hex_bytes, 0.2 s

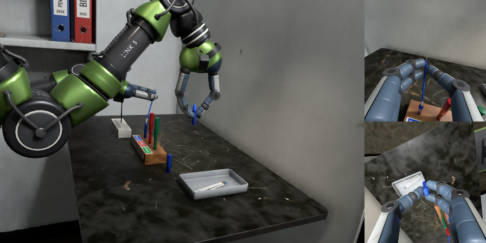R 44 162 633, 0 100 0, -99 0 -11, 0, tips 0 -9 145, 12 10 147, -12 6 145. L -84 215 991, 81 23 54, 56 -3 -83, 0, tips 0 9 145, 12 -8 147, -12 -8 146. Base. Camera 1161, 3 29 96, 100 -9 0

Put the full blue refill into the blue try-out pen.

800800800800800800FFF8008008008008008008008008007EF7F07B17F28D17E5FFF800800800800800800800800800800800800
